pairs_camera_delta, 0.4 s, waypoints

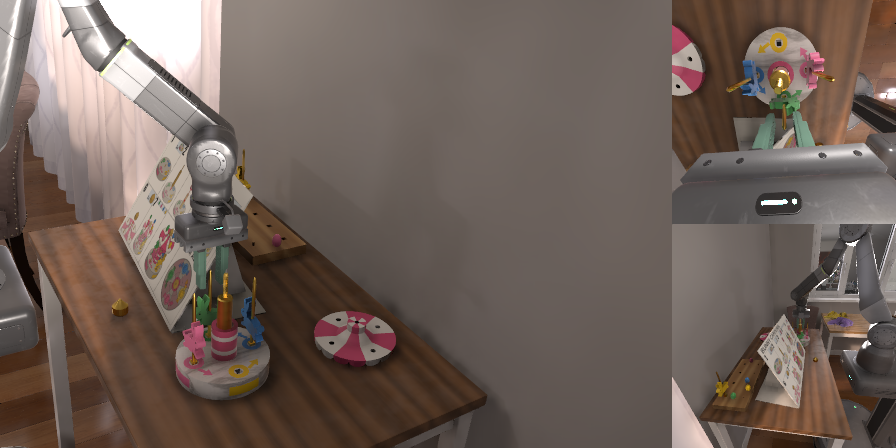R -213 92 1139, -10 89 44, -81 19 -55, 25. Base. Camera 1570, 10 -89 -45

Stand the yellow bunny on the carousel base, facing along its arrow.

position x=+12 y=-118 z=-35 rotation rx=-0.5 ry=+3.2 rz=+1.7 | base forward=+0 left=+0 turn_left=+0.0
